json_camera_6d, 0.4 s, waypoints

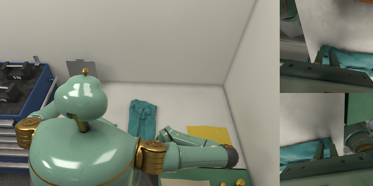R 67 337 1202, -34 63 70, -8 73 -68, 18. L -78 324 1213, 36 67 65, 15 -73 67, 19. Base. Camera 1131, -1 -68 -74
{"right": {"position": [0.067, 0.337, 1.202], "rotation": [0.938, 0.287, 0.195, -0.080, 0.725, -0.684], "gripper": 0.018}, "left": {"position": [-0.078, 0.324, 1.213], "rotation": [-0.920, 0.142, 0.365, 0.154, -0.726, 0.670], "gripper": 0.019}, "base": [0.000, 0.000, 0.000]}

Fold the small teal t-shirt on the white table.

{"right": {"position": [0.067, 0.335, 1.207], "rotation": [0.939, 0.285, 0.195, -0.079, 0.727, -0.682], "gripper": 0.010}, "left": {"position": [-0.076, 0.325, 1.218], "rotation": [-0.920, 0.140, 0.366, 0.156, -0.726, 0.670], "gripper": 0.010}, "base": [0.000, 0.000, 0.000]}
